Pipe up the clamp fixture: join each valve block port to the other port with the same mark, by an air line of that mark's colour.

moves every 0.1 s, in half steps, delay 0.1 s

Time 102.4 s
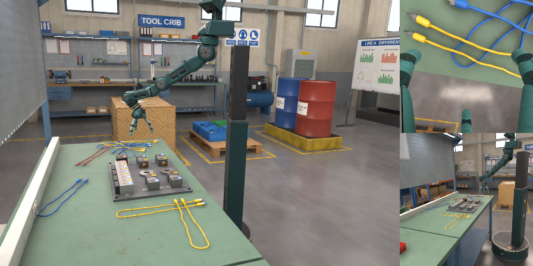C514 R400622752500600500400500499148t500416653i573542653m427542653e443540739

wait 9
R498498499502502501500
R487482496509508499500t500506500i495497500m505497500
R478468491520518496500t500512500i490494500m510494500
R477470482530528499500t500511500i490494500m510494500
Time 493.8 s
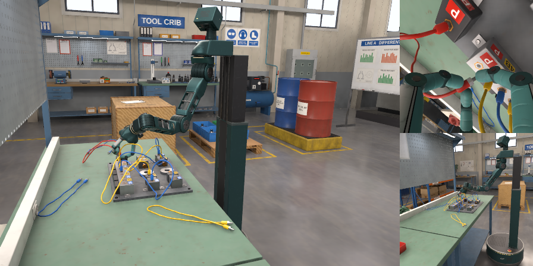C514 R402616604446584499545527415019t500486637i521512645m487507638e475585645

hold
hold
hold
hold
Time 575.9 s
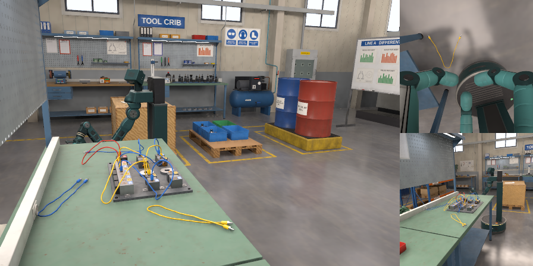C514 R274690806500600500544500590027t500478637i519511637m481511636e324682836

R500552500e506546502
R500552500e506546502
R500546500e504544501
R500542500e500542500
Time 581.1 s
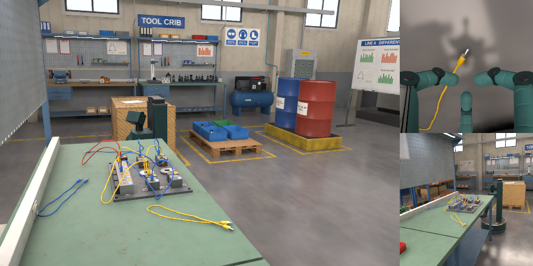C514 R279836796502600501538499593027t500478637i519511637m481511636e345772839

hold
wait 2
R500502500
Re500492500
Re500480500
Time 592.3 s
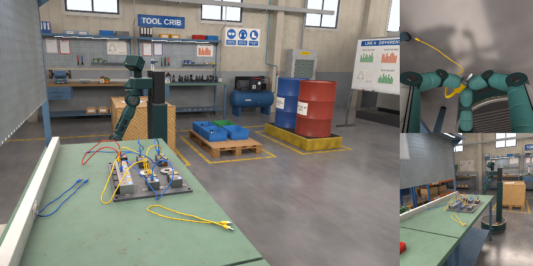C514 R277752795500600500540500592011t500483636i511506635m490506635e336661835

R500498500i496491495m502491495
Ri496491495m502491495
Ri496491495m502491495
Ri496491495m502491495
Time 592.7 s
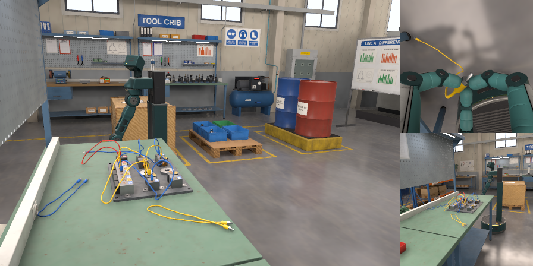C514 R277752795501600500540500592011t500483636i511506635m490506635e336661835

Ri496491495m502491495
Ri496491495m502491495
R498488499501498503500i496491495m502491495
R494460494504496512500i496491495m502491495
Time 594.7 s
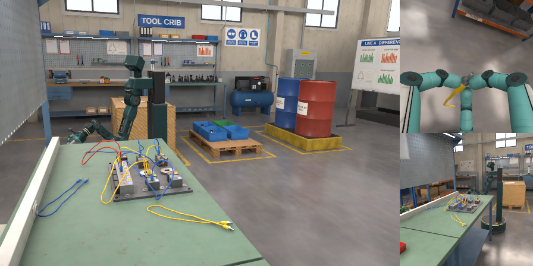C514 R266658778422563501501500600011t500483635i511506635m490506635e348664831

R499386477498480527500i496491495m501491496
R501386477498482525500i496491495m501491496
R502386480499484521500i496491495m501491496
R502384480498482518500i496491495m501491496
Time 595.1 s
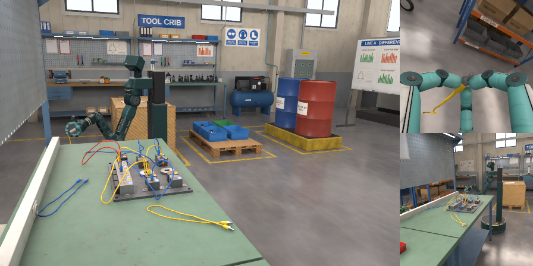C514 R266632773412547488487500599011t500483635i511506635m490506635e342660824

R504386480496482518500i496491495m501491496
R506386481496484518500i496491495m501491496
R506384481495484515500i496491495m501491496
R508384484495484515500i496491495m501491496
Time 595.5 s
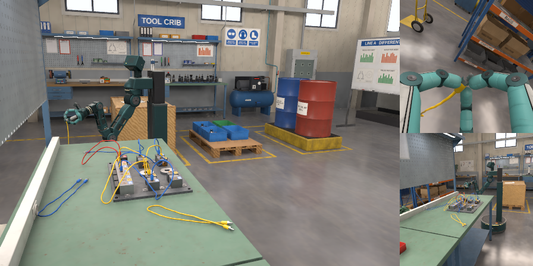C514 R267606768409534476474500596011t500483635i511507635m490506635e331651814

R508386484496486513500i496491495m501491496
R509384484496486513500i496491495m501491496
R509384486496484511500i496491495m501491496
R509384486497484509500i496491495m501491496
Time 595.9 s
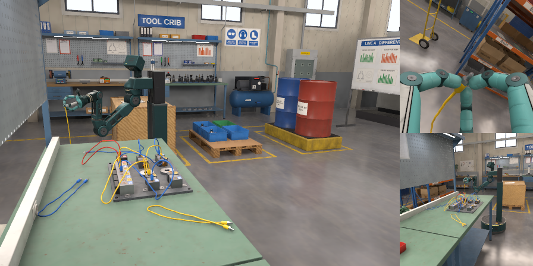C514 R269580764410524464463500593011t500483635i511507635m490506635e318635804

R509394486495486509500i496491495m501491496
R508416488496490507500i495491495m501491496
R506444494499494504500i495491495m501491496
R503474497i495491495m501491496
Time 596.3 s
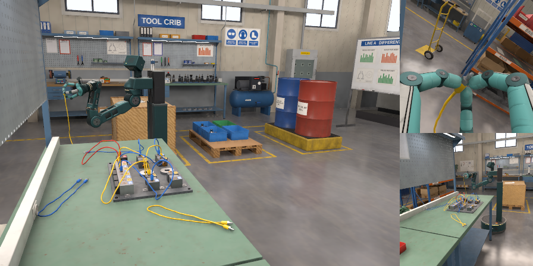C514 R271559761412518455455500589011t500483635i511507635m490506635e309616798

R500494500i495491495m501491496
Ri495491495m501491496
Ri495491494m501491496
Ri495491494m501491496
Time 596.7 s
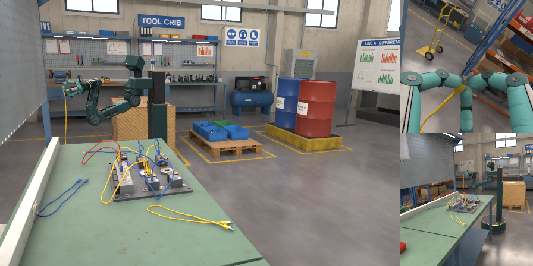C514 R272558761412518455454499589012t500483635i511507636m490506635e307613797

Ri495491494m501491496
R500498500i495491494m501491496
R500494500i495491494m501491496e499494502
R500486500i495491494m501491496e499488502
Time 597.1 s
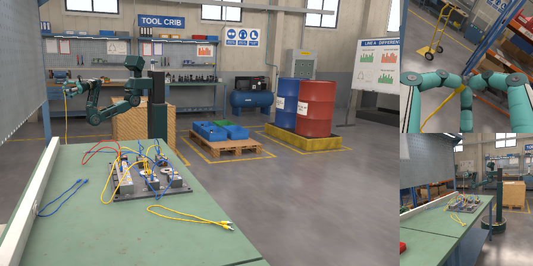C514 R272557761412518455454499589011t500483635i511507635m490506635e307613797

R500480500i495491494m501491496e499480502
R500474500i495491494m501491496e499474502
R500466500i495491494m501491496e499468502
R500460500i495491494m501491496e499460502
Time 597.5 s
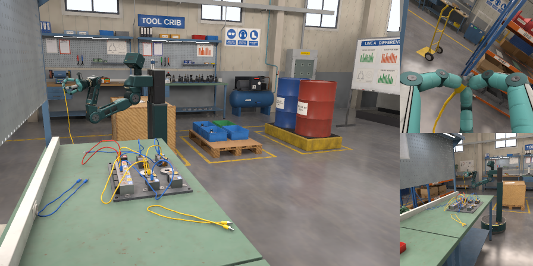C514 R271552761412518455454499589011t500483635i511507635m490506635e307608797

R502454501i495491494m501491496e498456499
R502450501i495491494m501492496e496450499
R500450500i495491494m501492496e496450499
R500454500i495491494m501492496e498454499
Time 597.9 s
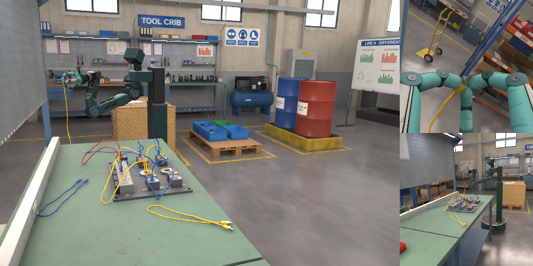C514 R272542761412517455454499589012t500483635i511507635m490506635e307598797

R500458500i495491494m501491496e499458502
R500456500i495491494m501492496e499458502
R500456500i495491494m501492496e499458502
R500454500i495491494m501492496e497456501
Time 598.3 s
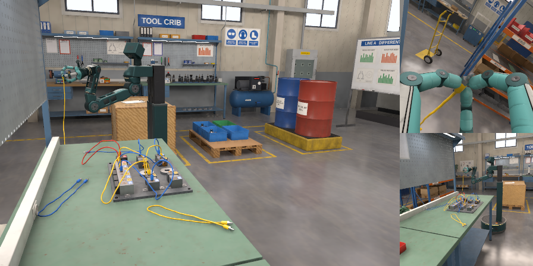C514 R272532761412517455454499589012t500483635i511507635m490506635e307588797

R500458500i495491494m501492496e499460502
R500458500i495491494m501492496e499460502
R500456500i495491494m501492496e499458502
R500454500i495491494m501492496e499456502
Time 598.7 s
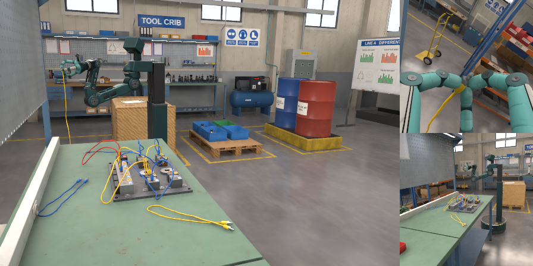C514 R271522761412517455454499589012t500483635i511507635m490506635e307579797

R500454500i495491494m501492496e497456501
R500458500i495491494m501492496e499458502
R502458501i495491494m501492496e499458502
R502454501i495491494m501492496e500456500
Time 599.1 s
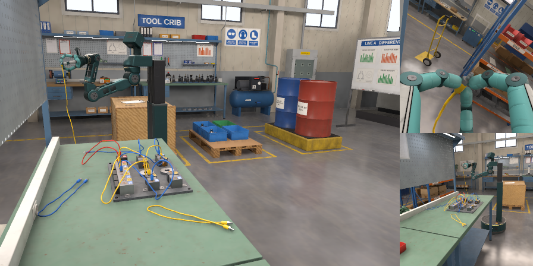C514 R271513761412518455454499589012t500483635i511507635m490506635e307569797

R500456500i495491494m501492496e499458502
R500456500i495491494m501492496e499458502
R499456502i495491494m501492496e499456502
R500454500i495491494m501492496e499456502
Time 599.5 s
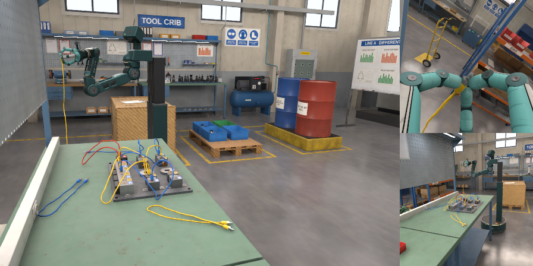C514 R272503761412518455454499589012t500483635i511507635m490506635e307559797

R500456500i495491494m501492497e500456500
R500456500i495491494m501492497e500458500
R500456500i495491494m501492497e499458502
R500454500i495491494m501492496e499456502
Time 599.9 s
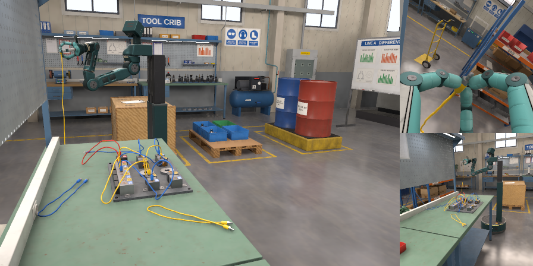C514 R271493761412518455454499589012t500483635i511507635m490506635e307549797

R502454501i495491494m501492496e498454499
R502460501i495491494m501492496e499460502
R500458500i495491494m501492497e499460502
R500454500i495491494m501492497e497456501
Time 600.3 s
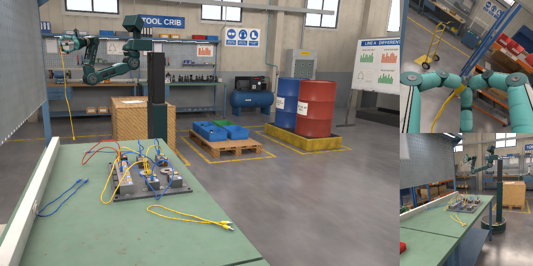C514 R272484761413518455454499589012t500483635i511507635m490506635e307540796

R500456500i495491494m501492497e497458501
R500460500i495491494m501492496e499460502
R500458500i495491494m501492496e499460502
R500458500i495491494m501492496e499460502
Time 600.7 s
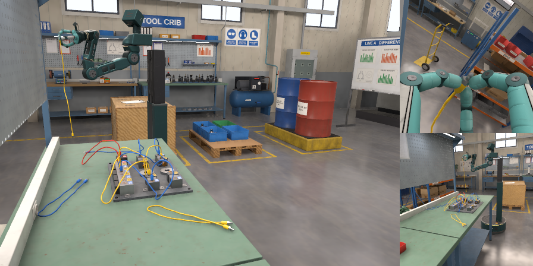C514 R271474761412518455454499589012t500483635i511507635m490506635e307530797

R500464500i495491494m501492497e501466503
R500470500i495491494m501492497e503472503
R500478500i495491494m501492497e501478503
R501484503i495491494m501492496e499484502
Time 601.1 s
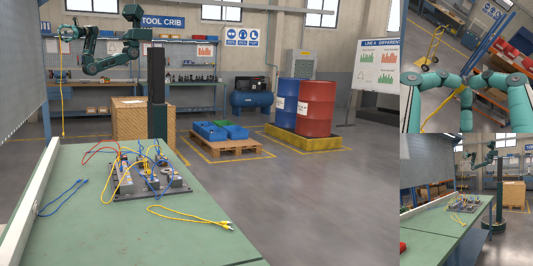C514 R271466761412518455454499589012t500483635i511507635m490506635e307522797

R499490502i495491494m501492496
R500494500i495491494m501492496
Ri495491494m501492497
Ri495491494m501492497
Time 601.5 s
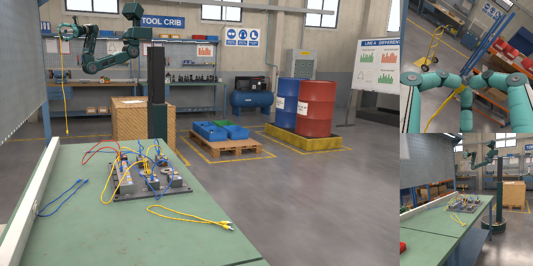C514 R271465761412518455454499589012t500483635i511507635m490506635e308520797

Ri495491494m501492496
Ri495491494m501492496
Ri495491494m501492496
Ri495491494m501492497
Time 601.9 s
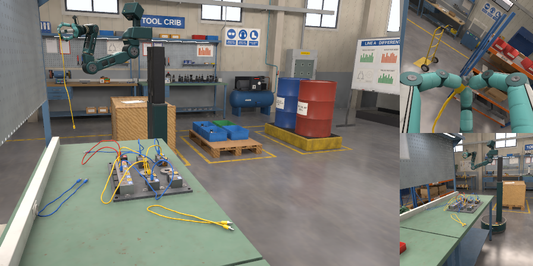C514 R272465761412518455454499589012t500483635i511507635m490506635e308520797

Ri495491494m501492497
Ri495491493m501492496
Ri495491494m501492496
Ri495491494m501492496
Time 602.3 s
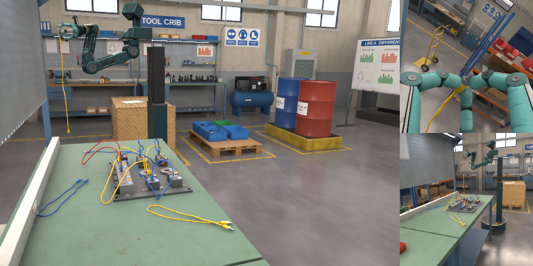C514 R272465761412518455454499589012t500483635i511507635m490506635e308520797

Ri495491494m501492496
Ri495491494m501492496
Ri495491494m501492496
Ri495491494m501492496
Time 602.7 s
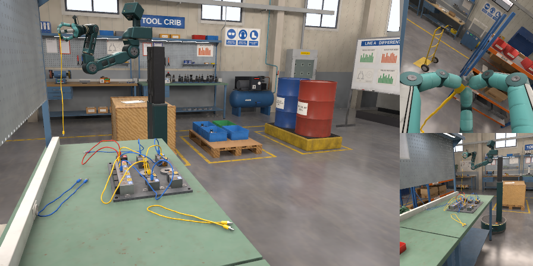C514 R272465761412518455454499589012t500483635i511507635m490506635e308520797

Ri495491494m501492496
Ri495491494m501492497
Ri495491494m501492497
Ri495491494m501492496
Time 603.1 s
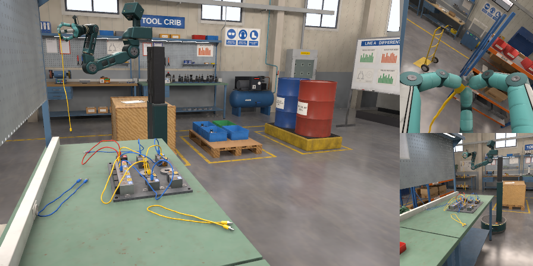C514 R272465761412518455454499589012t500483635i511507635m490506635e308520797

Ri495491494m501492496
Ri495491494m501492496
Ri494491494m501492496
Ri494491494m501492496
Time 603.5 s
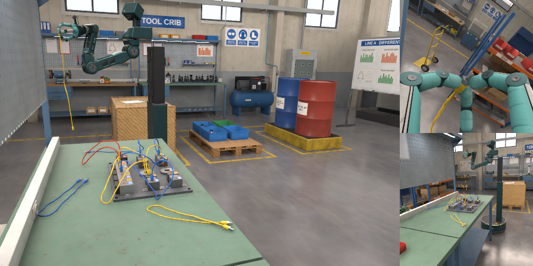C514 R272465761412518455454499589012t500483635i511507635m490506635e307520797

Ri495491494m501492497
Ri494491494m501492497
Ri494491493m501492496
Ri494491494m501492496
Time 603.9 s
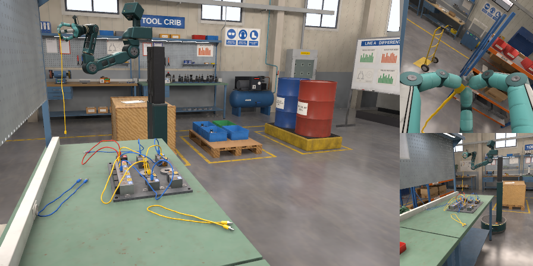C514 R272465761412518455454499589012t500483635i511507635m490506635e307520797

Ri494491494m501492496
Ri494491493m501492496
Ri494491493m501492496
Ri494491493m501492496
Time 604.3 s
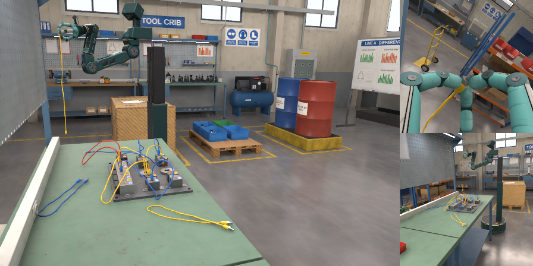C514 R272465761412518455454499589012t500483635i511507635m490506635e307520797

Ri494491494m501492496
Ri494491494m501492497
Ri494491493m501492496
Ri494491493m501492496
